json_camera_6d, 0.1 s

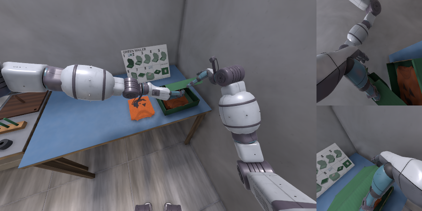R 233 -170 702, -64 17 75, 60 -50 63, 119, tips 16 -32 143, 32 150 144, 3 130 154. L 79 -88 653, 56 -27 78, -82 -31 49, 119, tips 22 14 152, 30 -129 154, 6 -130 154. Base. Head 0 50. Camera 1456, 0 -64 -77
{"right": {"position": [0.233, -0.170, 0.702], "rotation": [-0.481, -0.850, -0.217, 0.600, -0.499, 0.625], "gripper": 0.119, "thumb": [0.016, -0.032, 0.143], "index": [0.032, 0.150, 0.144], "middle": [0.003, 0.130, 0.154]}, "left": {"position": [0.079, -0.088, 0.653], "rotation": [-0.110, 0.915, 0.389, -0.818, -0.306, 0.487], "gripper": 0.119, "thumb": [0.022, 0.014, 0.152], "index": [0.030, -0.129, 0.154], "middle": [0.006, -0.130, 0.154]}, "base": [0.000, 0.000, 0.000], "head": [0.001, 0.874]}

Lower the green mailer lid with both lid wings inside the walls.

{"right": {"position": [0.229, -0.168, 0.703], "rotation": [-0.480, -0.849, -0.220, 0.591, -0.498, 0.634], "gripper": 0.119, "thumb": [0.016, -0.032, 0.143], "index": [0.032, 0.151, 0.144], "middle": [0.010, 0.121, 0.157]}, "left": {"position": [0.082, -0.088, 0.653], "rotation": [-0.112, 0.913, 0.393, -0.809, -0.313, 0.497], "gripper": 0.107, "thumb": [0.020, 0.006, 0.153], "index": [0.030, -0.129, 0.154], "middle": [0.006, -0.130, 0.154]}, "base": [0.000, 0.000, 0.000], "head": [0.001, 0.874]}
